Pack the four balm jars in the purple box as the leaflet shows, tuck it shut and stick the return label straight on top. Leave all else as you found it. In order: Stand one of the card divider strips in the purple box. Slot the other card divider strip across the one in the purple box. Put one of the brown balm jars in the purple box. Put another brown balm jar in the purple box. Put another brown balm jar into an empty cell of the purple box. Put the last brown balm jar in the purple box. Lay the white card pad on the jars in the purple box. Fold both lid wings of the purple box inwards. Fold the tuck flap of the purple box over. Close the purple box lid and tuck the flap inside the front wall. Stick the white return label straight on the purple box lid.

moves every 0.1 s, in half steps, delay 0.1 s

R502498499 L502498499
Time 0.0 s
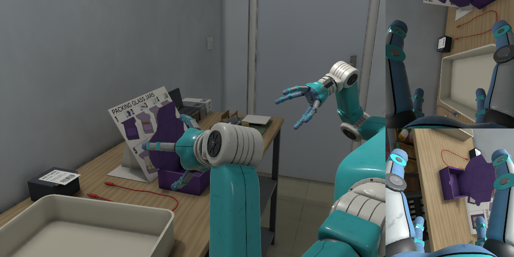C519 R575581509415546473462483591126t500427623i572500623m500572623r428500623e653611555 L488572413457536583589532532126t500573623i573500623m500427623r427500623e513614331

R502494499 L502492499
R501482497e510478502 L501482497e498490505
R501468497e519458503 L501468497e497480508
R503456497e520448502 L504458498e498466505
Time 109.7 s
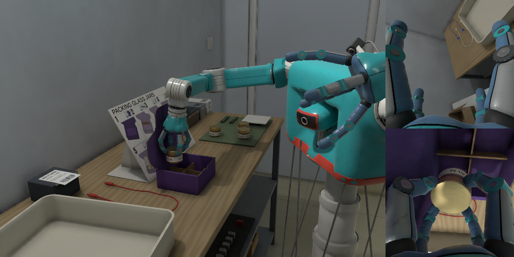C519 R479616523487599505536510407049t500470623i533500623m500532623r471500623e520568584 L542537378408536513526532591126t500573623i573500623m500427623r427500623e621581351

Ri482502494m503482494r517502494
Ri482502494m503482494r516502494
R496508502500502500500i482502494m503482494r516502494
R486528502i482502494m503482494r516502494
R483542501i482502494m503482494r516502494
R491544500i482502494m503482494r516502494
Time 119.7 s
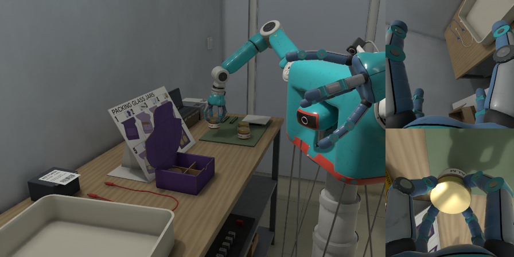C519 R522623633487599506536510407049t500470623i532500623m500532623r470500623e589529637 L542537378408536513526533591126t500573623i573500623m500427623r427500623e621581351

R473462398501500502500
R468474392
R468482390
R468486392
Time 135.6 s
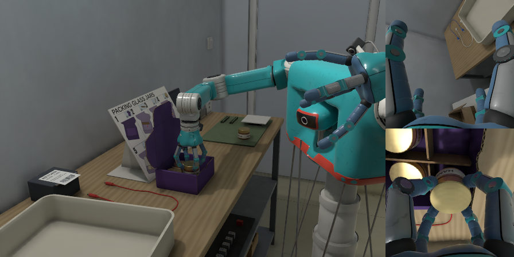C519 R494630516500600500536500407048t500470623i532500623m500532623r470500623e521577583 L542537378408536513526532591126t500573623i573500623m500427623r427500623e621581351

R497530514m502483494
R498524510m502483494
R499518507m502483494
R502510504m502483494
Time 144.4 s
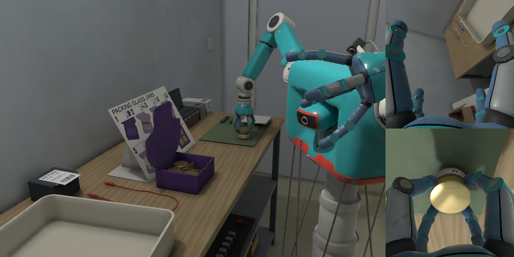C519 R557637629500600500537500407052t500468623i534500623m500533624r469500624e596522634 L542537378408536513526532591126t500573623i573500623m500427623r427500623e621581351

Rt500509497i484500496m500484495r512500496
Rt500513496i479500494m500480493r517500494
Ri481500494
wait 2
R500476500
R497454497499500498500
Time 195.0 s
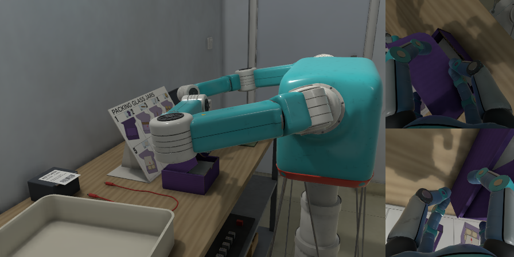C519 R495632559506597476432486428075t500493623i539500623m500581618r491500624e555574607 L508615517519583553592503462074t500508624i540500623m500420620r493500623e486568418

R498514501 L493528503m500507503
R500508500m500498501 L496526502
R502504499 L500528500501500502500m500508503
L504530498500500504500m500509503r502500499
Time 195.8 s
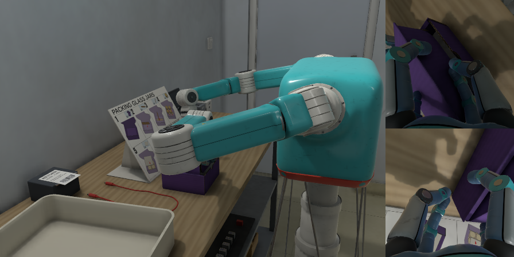C519 R494635560505597476432485428076t500493623i539500623m500582617r491500624e555576607 L507625517513582555593509464072t500508624i540500623m500423620r493500623e487573418

hold
R502496499
R503476503 L499496498494502487500
R505454507 L498492496490502478500
R510444518 L498492496487502471500
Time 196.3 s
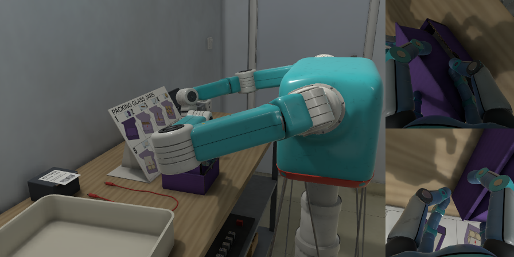C519 R495632560505597476432486428074t500493623i539500623m500580618r491500624e555573608 L507624517518582554593504463072t500508624i540500623m500422621r493500622e486572418

R514444531 L501496497486502467500m500499500r500500501
R516450541 L504506498487502475500m500501501r501500502
R517454545e523468534 L503518497491500484500m500504502r502500501
R517460540e518474527 L505522496m500508504r504500500
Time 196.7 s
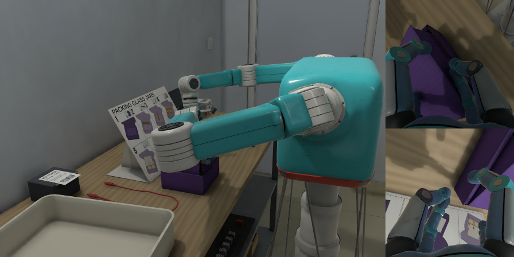C519 R498621567505597476432486428073t500493623i539500623m500579619r491500624e560567615 L508624516532582548592486463076t500508624i540500623m500419619r491500625e486573419

R514468531e515484520 L505520496498500496500m500511505r506500498
R510482518 L506502493m500512505r503500498
L505482487m500511504r501500498
L497462468m500506502
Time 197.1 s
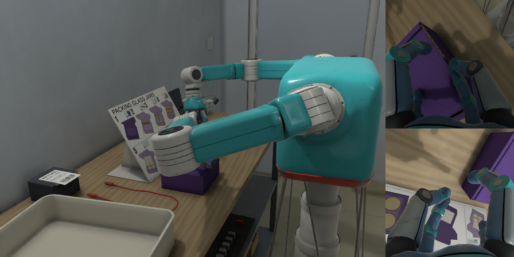C519 R500616573505597476432486428073t500493623i539500623m500579619r491500624e562565618 L509626515533582547592484463067t500508624i540500623m500427623r493500624e487573418

L489450448m500496498r500500499
L485448430m500492497
L483452420
L482454418m500495498
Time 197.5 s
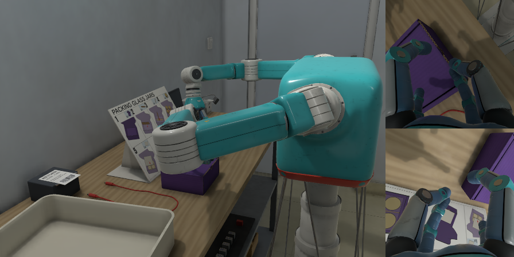C519 R500616573505597476432486428073t500493623i539500623m500579619r491500624e562565618 L506616503533582547592484463069t500508624i540500623m500425622r492500624e490566404

L484456422
L486464432
L489472450e526468458
L495484474
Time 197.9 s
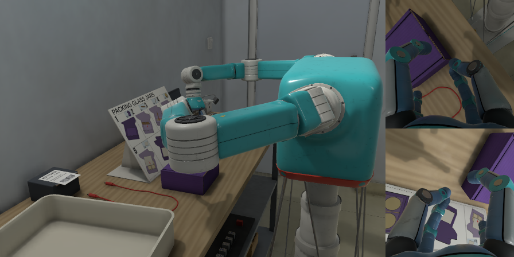C519 R500616573505597476432486428073t500493623i539500623m500579619r491500624e562565618 L503608487533581548592484463072t500508624i540500623m500422621r492500624e498558390

L499494492
hold
hold
L502496499
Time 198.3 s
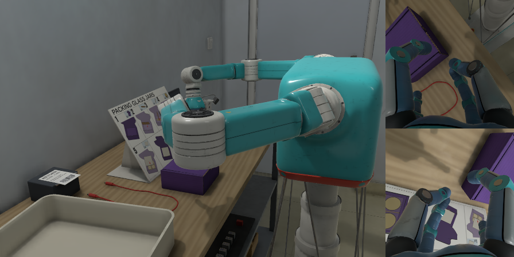C519 R500616573505597476432486428073t500493623i539500623m500579619r491500624e562565618 L502607485534581547591484463072t500508624i540500623m500422621r492500624e498557389

R500496500
Re498504501 Le498506501
R502496499e499510503 Le500512500
Re499516503 L502496499e500516500
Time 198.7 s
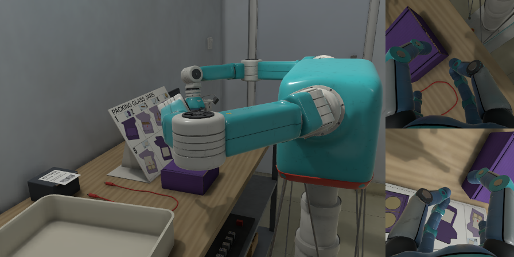C519 R500616573505597476432486428073t500493623i539500623m500579619r491500624e562566618 L502607485534581547591484463072t500508624i540500623m500422621r492500624e498558389

R502492499e498516501 Le501520502
Re498518501 Le501520502
Re496518502 L502498499e500518500
R502498499e496518502 Le500520500
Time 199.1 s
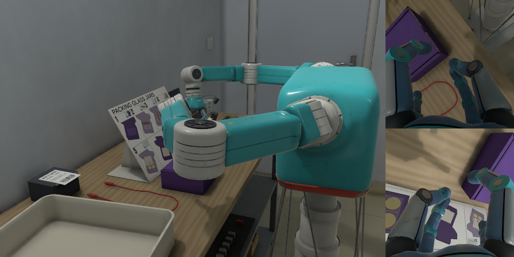C519 R500616573505597476432486428073t500493623i539500623m500579619r491500624e562570618 L502607485534581547591484463072t500508624i540500623m500422621r492500624e499562389

Re498516501 L502498499e501518502
Le499516503
R502498499 L502498499498500501500
hold
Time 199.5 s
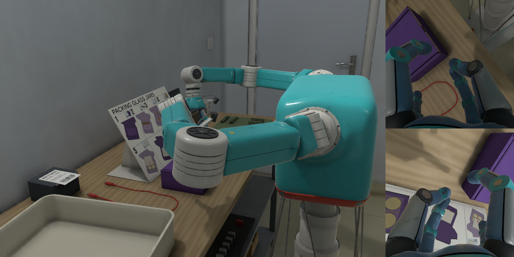C519 R500616573505597476432486428073t500493623i539500623m500579619r491500624e561572618 L502607485534582547591484463072t500508624i540500623m500422621r492500624e498565389

hold
hold
hold
R502498499 L494498501504512514500t500506500i497500500m500508502r493500500
L486498504506526528500t500514499i488500500m500517502r486500499
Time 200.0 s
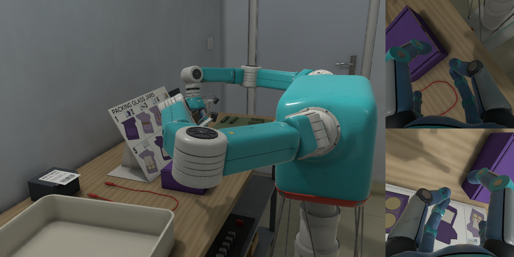C519 R500616573505597476432486428073t500493623i539500623m500579619r491500624e561572618 L502607485533582547591485462072t500508624i540500623m500423621r492500624e498565390

L480498504508534538500i488500500m500516502
L478498505508540544500i488500500m500513501r491500500
L476496504505544548500m500512500
L474496505503544547500i495500500m500512500
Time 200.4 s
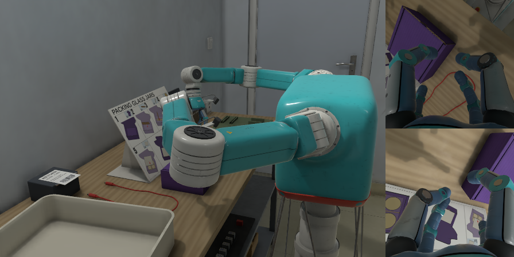C519 R500616573505597476432486428073t500493623i539500623m500579619r491500624e561572618 L497607486520588544577513438067t500521623i528500623m500441623r479500623e497565392

L474498505500544546500i495500500m500511500
L474500505498546545500m500511500
L472498506495546544500m500512500
L472500506495546544500m500512500
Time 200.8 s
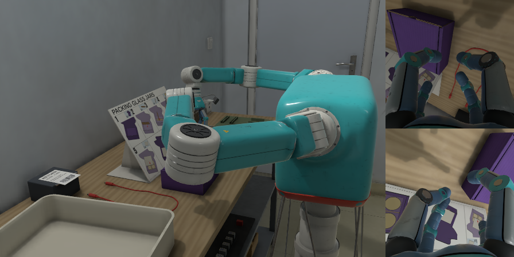C519 R500616573505597476432486428073t500493623i539500623m500579619r491500624e561572618 L490607487503592539543534416054t500522623i523500623m500454623r479500623e494566395

L472500506492546543500m500512500e492496512
L471500504490546543500m500512500e493494514
L469500505488546542500m500513500e492496517
L469504505485546541500i499500500e492496517
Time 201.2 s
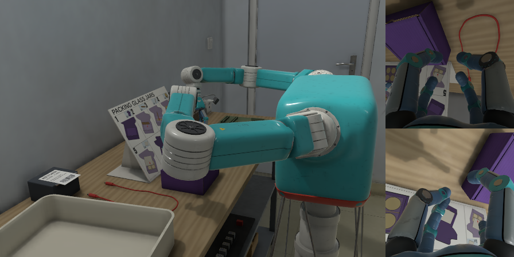C519 R500616573505597476432486428073t500493623i539500623m500579619r491500624e561572618 L483608488486593535499535406040t500522623i522500623m500468624r479500623e493565398

L467504505483546542500t500495499i493500498m500505498r506500498e492498517
L467504505482546543500t500500501i500500499m500504500r499500500
L465504504481546541500t500501500i501500500m500504500r499500500
L465504504478544540500
